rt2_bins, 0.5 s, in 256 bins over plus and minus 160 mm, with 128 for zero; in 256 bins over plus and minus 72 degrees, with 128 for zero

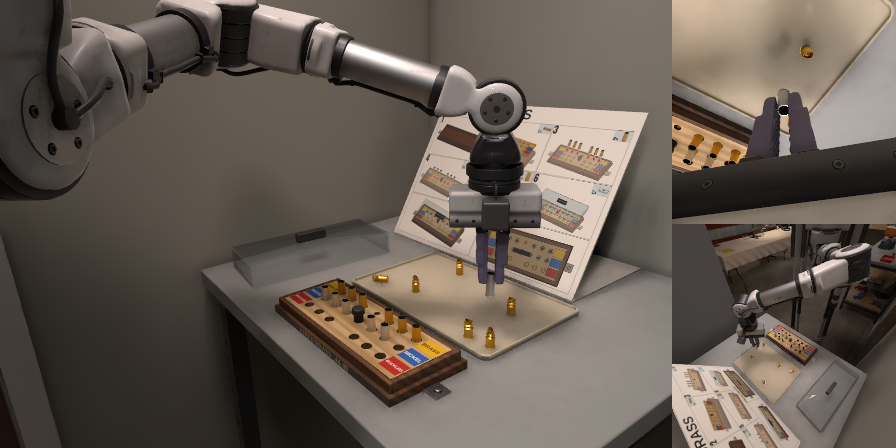R 708 -216 81, 0 0 -100, 34 -94 0, 10. Base. Camera 73 -390 374, 79 52 -32, 53 -84 -6

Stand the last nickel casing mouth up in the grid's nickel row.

0 55 165 133 128 128 128 241 128 128 128
